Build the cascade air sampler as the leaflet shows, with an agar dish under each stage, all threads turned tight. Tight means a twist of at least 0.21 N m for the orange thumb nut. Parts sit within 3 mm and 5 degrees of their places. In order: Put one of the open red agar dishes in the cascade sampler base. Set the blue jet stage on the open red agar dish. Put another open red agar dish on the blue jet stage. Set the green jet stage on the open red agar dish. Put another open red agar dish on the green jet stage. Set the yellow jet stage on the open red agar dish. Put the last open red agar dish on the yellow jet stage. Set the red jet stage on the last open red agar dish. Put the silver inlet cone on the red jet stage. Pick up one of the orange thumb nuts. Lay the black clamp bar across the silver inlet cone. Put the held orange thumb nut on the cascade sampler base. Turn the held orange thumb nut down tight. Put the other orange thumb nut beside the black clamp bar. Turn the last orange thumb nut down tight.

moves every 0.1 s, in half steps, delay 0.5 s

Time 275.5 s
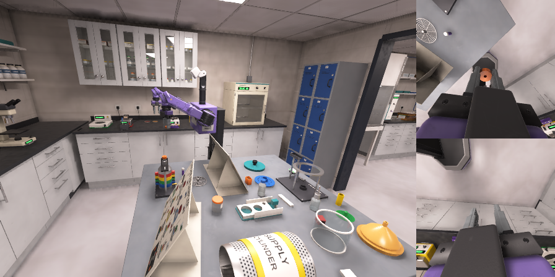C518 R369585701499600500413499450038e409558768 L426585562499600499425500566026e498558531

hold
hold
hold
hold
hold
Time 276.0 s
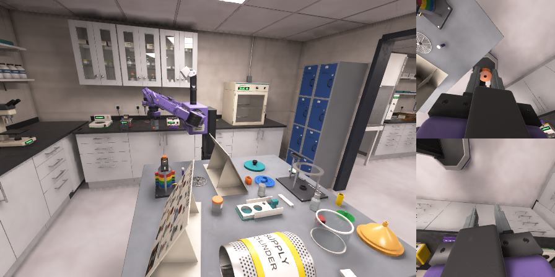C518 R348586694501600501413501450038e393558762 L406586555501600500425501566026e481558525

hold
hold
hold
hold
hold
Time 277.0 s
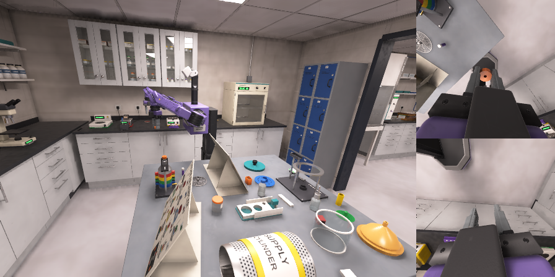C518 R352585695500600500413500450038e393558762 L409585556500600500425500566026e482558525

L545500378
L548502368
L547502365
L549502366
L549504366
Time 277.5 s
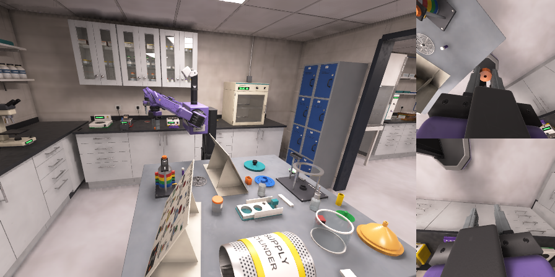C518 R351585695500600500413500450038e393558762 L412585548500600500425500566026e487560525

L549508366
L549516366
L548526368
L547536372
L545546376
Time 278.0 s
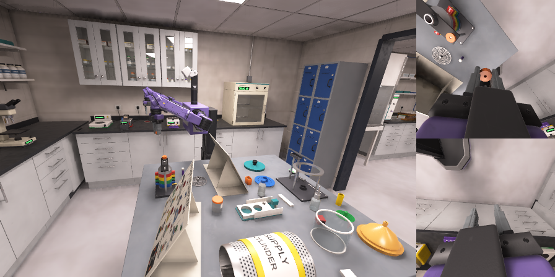C518 R351585695500600500413500450038e393558762 L422585521500600501425499566026e498566525

L545554378
L545562378
L543566382
L538562393
L532552409
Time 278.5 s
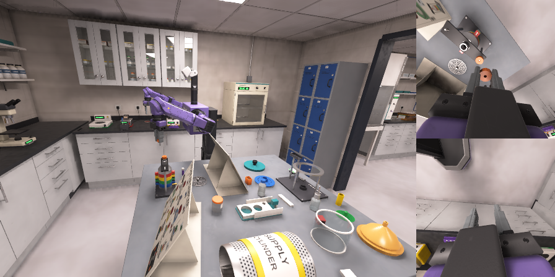C518 R351585695500600500413500450038e393558762 L432591493500600501425499566026e502568526

L524538433
L517526455
L508514476
L503506490
hold
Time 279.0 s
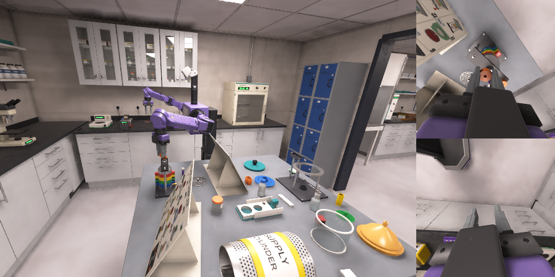C518 R351585695500600500413500450038e393558762 L441604470500600501425499566026e500568526

hold
hold
hold
hold
L502502501
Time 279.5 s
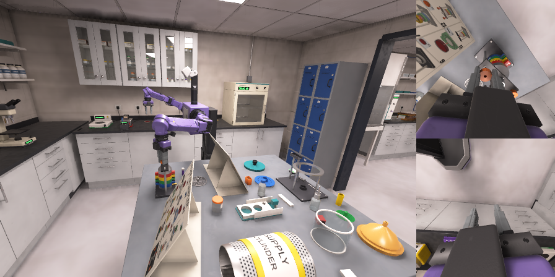C518 R351585695500600500413500450038e393558762 L443607464500600500425500566026e498568525

L503506502
L505510504
L505512504
L506512505
L506512505
L505512506
L502514504
L502514501
L502514501
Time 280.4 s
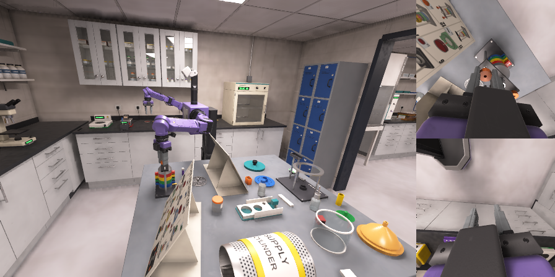C518 R351585695500600500413500450038e393558762 L444609464500600500425500566026e500569526

L503514500
L500514500
L500514500
L500514500
L500514500
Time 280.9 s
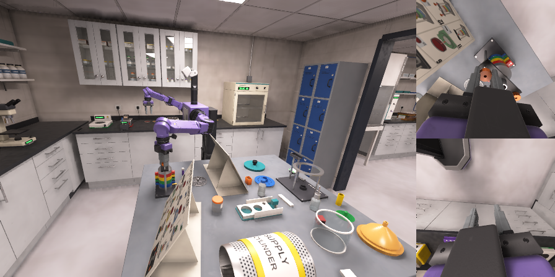C518 R351585695500600500413500450038e393558762 L444612465500600500425500566026e501570526

L500512500
hold
hold
hold
L498500499
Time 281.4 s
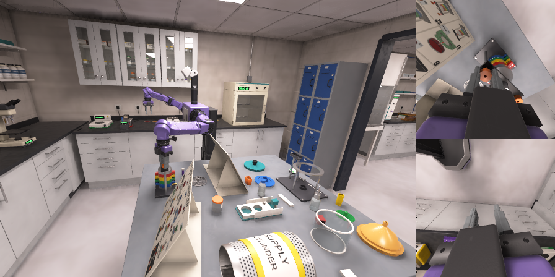C518 R351585695500600500413500450038e393558762 L445615465500600500425500566026e502570526

hold
L498500499500500500504
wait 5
L500502500500544500506
L500504500500588500500
L500504500500622500500
L500504500500628500500
L500504500500606500500
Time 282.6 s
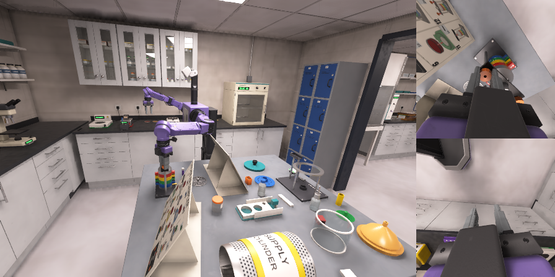C518 R352585695500600500413500450038e393558762 L445616465500600500425500566026e502570526

L500504500500578500500
L500504500500556500500
L500504500500548500500
L501504498500546500500
L501504498500550500500
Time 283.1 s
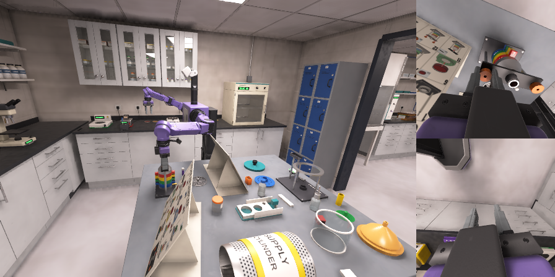C518 R352585695500600500413500450038e393558762 L445616465500600500481500598026e502570526

L501504498498574499500
L501504498498602499500
L500506497498626499500
L500504497500630500500
L500504497500606500500
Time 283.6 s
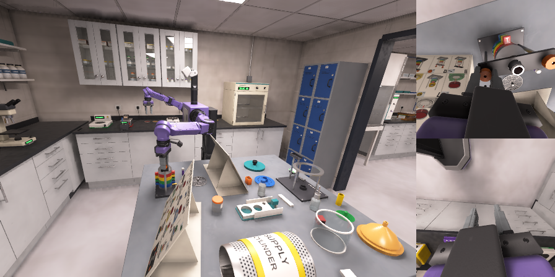C518 R351585695500600500413500450038e393558762 L445616465500600500523500597026e502570526

L500504497500578500500
L500504497500556500500
L500504497500548500500
L500504497500546500500
L500504497500550500500
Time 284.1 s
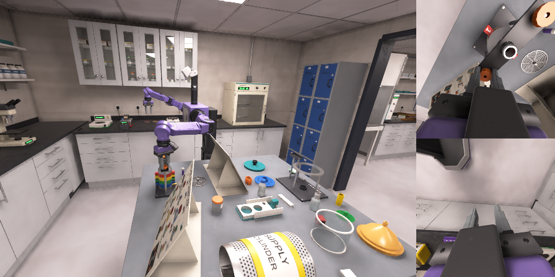C518 R352585695500600500413500450038e393558762 L445616466500600500584500554026e502570526

L500504497500574500500
L498504496500602500500
L498504496498624499500
L498506496498634499500
L498506496498636499500
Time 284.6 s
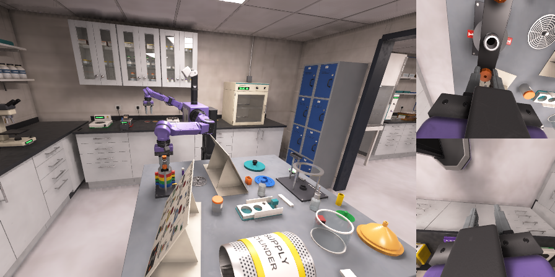C518 R352585695500600500413500450038e393558762 L445616466500600500599500516026e502570526

L497506498500630500500
L497504498500592500500
L497504498500550500500
hold
hold
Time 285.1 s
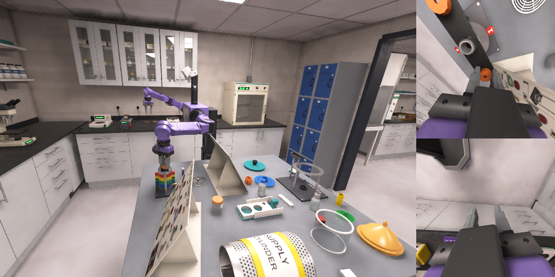C518 R352585695500600500413500450038e393558762 L445616466500600500581500442026e502570526

hold
L498502499
hold
hold
hold
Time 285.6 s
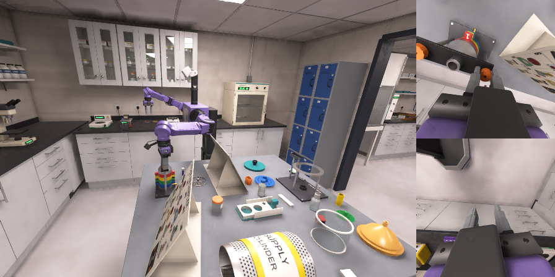C518 R352585695500600500413500450038e393558762 L445616465500600499543500410026e502570526

L498500499
hold
hold
hold
L500500500
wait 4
L498502499500454500510
L497504498500406500500
L497504498500370500500
L498502499500358500500
L499502502500356500500
L499500502500356500500
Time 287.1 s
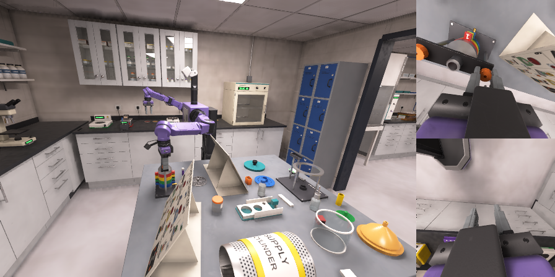C518 R351585695500600500413500450038e393558762 L445616465500600500543500410026e503571526

L500500500500356500500
L500498500500356500500
L500500500500356500500
L500500500500358500500
L500500500500358500500
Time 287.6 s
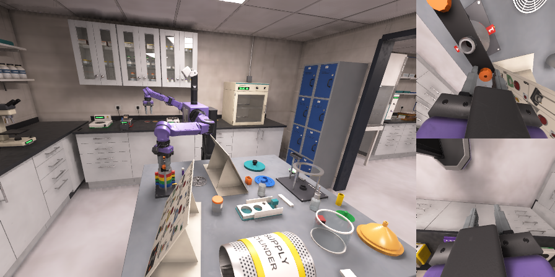C518 R351585695500600500413500450038e393558762 L445616465500600500598500480036e502570526

L500500500500356500500
L500500500500356500500
L500500500500356500500
L500500500500356500500
L500500500500356500500
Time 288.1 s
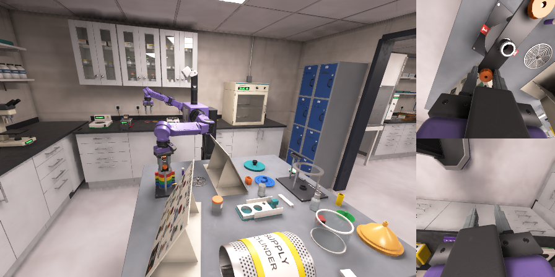C518 R351585695500600500413500450038e393558762 L445616465500600500566500575036e502570526

L502500501500356500500
L502498501499356502500
L502498501499356502500
L500500500499358502500
L500500500500358500500
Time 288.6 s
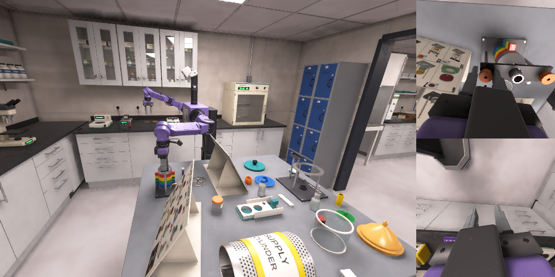C518 R351585695500600500413500450038e393558762 L445616465500600500468500595036e502570526

L500500500502356501500
L499500502502356501500
L499500502500356500500
L500500500500356500500
L500498500500372500500
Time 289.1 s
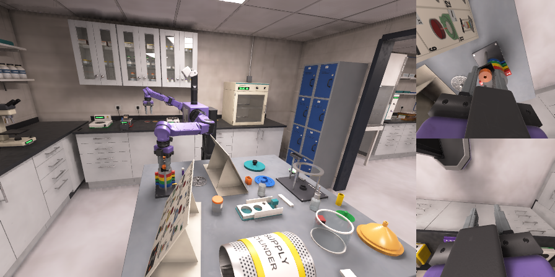C518 R351585695500600500413500450038e393558762 L445616465500600499402500520036e502570526

L500500500500450500500
L500500500500540500487
L500500500500608500500
L498500499499636502500
L498500499500644500500
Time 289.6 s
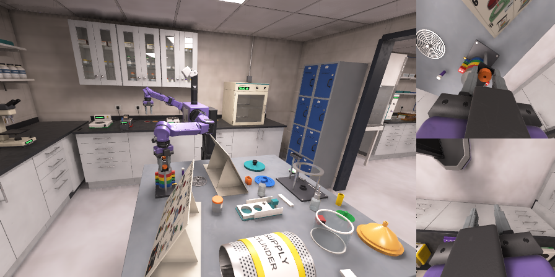C518 R351585695500600500413500450038e393558762 L445616465500600500434500425036e502570526

L498500499500646500495
L498500499500646500500
L498500499500644500500
L498500499500644500500
L498500499500644500500
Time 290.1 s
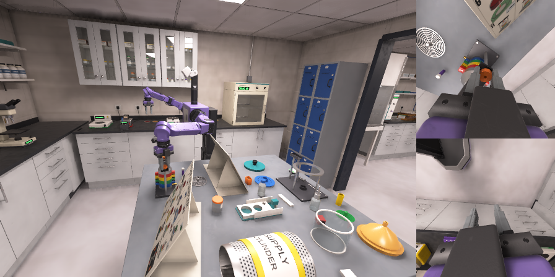C518 R352585695500600500413500450038e393558762 L445616465500600500410500456027e502570526

L498500499500644500500
L498500499500644500500
L498500499500644500500
L498500499500644500500
L498500499500644500500
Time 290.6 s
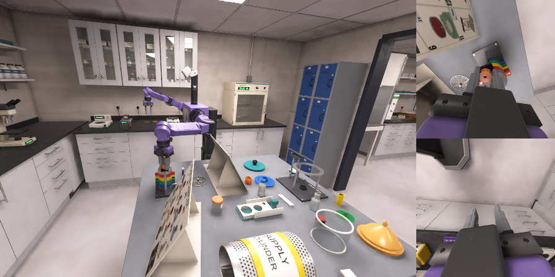C518 R352585695500600500413500450038e393558762 L445616465500600500417500556027e502570526

L498500499500644500500
L498500499500644500500
L498500499498644499500
L498500499498644499500
L498500499498644499500
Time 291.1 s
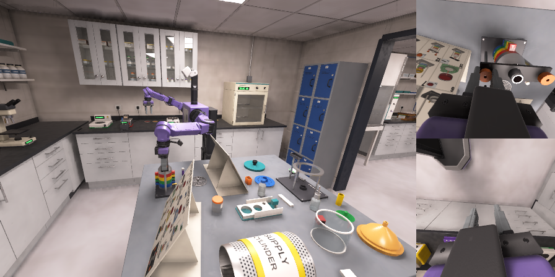C518 R352585695500600500413500450038e393558762 L445616465500600500507500600027e502571526

L498500499500644500500
L498500499500644500500
L498500499500644500500
L498500499500644500500
L498500499498644499500
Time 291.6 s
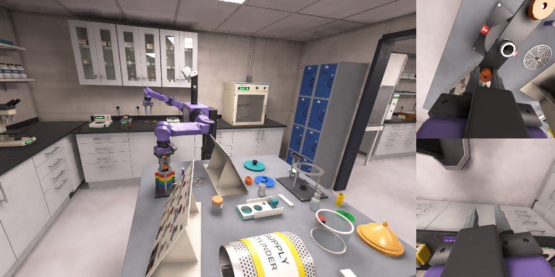C518 R352585695500600500413500450038e393558762 L445617465500600500590500543027e502571526

L498500499498636499500
L498500499498596499500
L498500499500552500500
hold
hold
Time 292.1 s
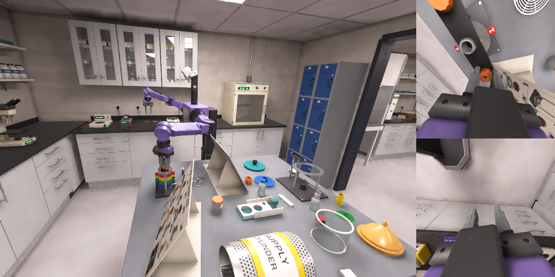C518 R352585695500600500413500450038e393558762 L445617465500600500583500444027e502571526

hold
hold
L498500499500452500510
L498500499500406500509
L498500499500368500500
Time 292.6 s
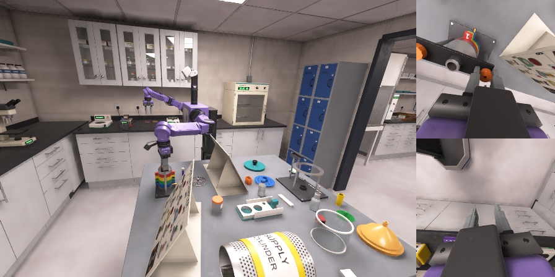C518 R352585695500600500413500450038e393558762 L445617465500600500542500409027e502570526

L498500499500358500500
L498500499500354500500
L498500499500354500500
L500500500500354500500
L500500500500356500500
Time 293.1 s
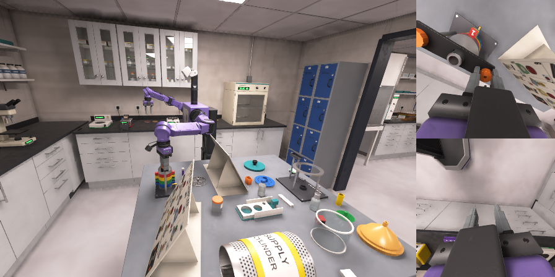C518 R352585695500600500413500450038e393558762 L445617465500600500574500433027e502570526

L502500501500356500500
L500500500500356500500
L500500500500356500500
L500500500500356500500
L500500500500356500500
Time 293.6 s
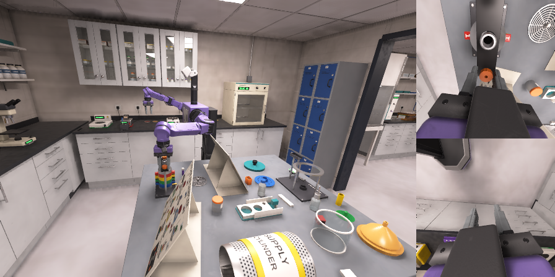C518 R351585695500600500413500450038e393558762 L445617465500600500595500531036e502570526

L502500501500356500500
L500500500500356500500
L500500500500356500500
L500498500500356500500
L500498500500356500500
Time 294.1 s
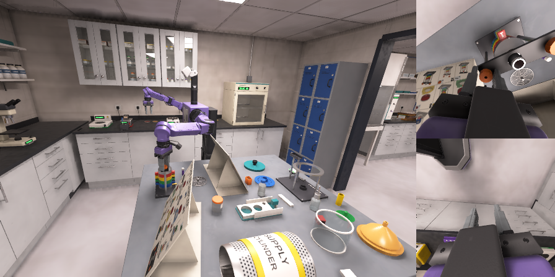C518 R351585695500600500413500450038e393558762 L445617465500600500520500598036e502571526

L500498500500356500500
L500500500500356500500
L500500500500358500500
L502500501499358502500
L500500500499356502500
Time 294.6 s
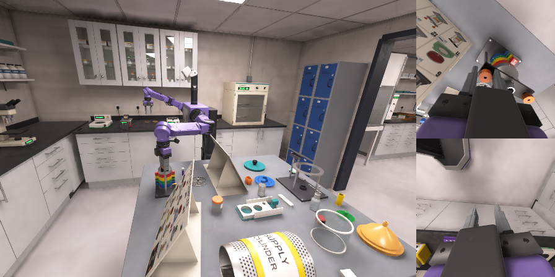C518 R351585695500600500413500450038e393558762 L445617465500600499425501566036e502570526

L502500501499356502500
L500500500502356501500
L499500502502372501500
L499500502500450500500
L499500502500540500487
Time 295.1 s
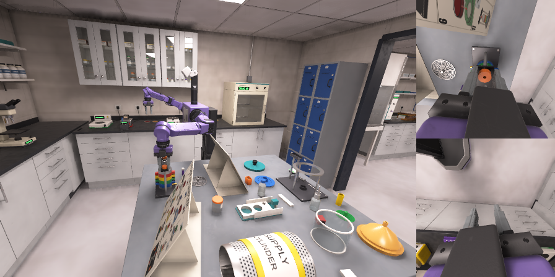C518 R351585695500600500413500450038e393558762 L445617465500600499405500469036e502570526

L500500500500608500500
L500500497499636502500
L500500497500642500500
L500500497500644500494
L500500497500644500500
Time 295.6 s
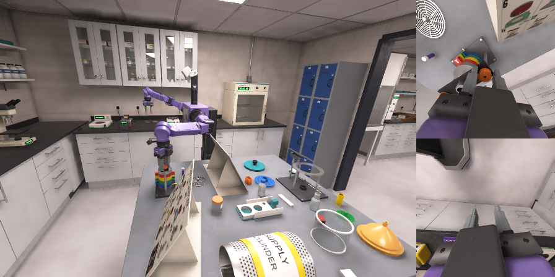C518 R351585695500600500413500450038e393558762 L445617465500600500441500419027e502570526

L500500497500644500500
L498500499500644500500
L498500499500644500500
L498500499500644500500
L498500499500644500500
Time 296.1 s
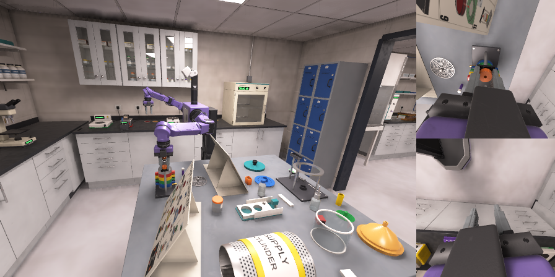C518 R352585695500600500413500450038e393558762 L445617465500600500400500506027e502571526

L498500499500644500500
L498500499500644500500
L498500499500644500500
L498500499500646500500
L498500499500644500500
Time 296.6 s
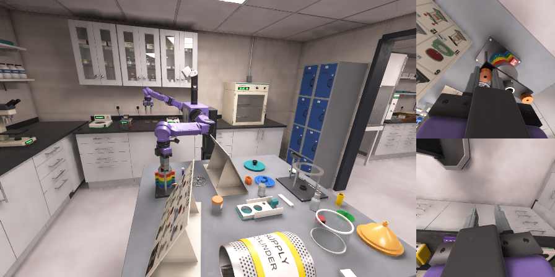C518 R352585695500600500413500450038e393558762 L445617465500600500455500589027e502571526

L498500499500644500500
L497500500500644500500
L497500500500644500500
L497500500500644500500
L497500500500644500500
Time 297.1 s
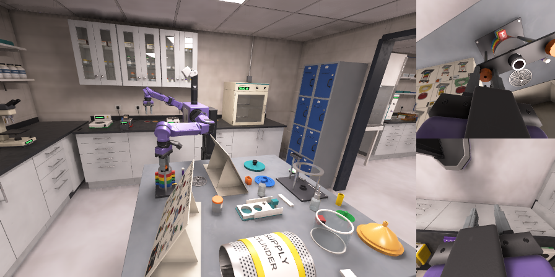C518 R352585695500600500413500450038e393558762 L445617465500600500556500583027e502571526

L498500499500644500500
L498500499500644500500
L500500500500644500500
L500500500500636500500
L500500500500596500500
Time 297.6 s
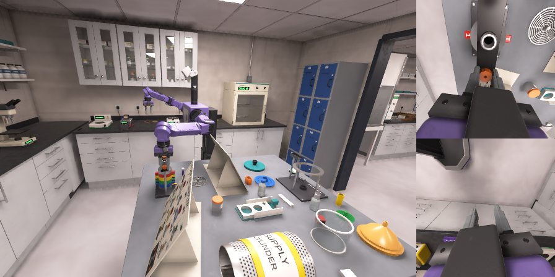C518 R352585695500600500413500450038e393558762 L445617465500600500600500494027e502570526

L500500500500552500500
hold
hold
hold
hold
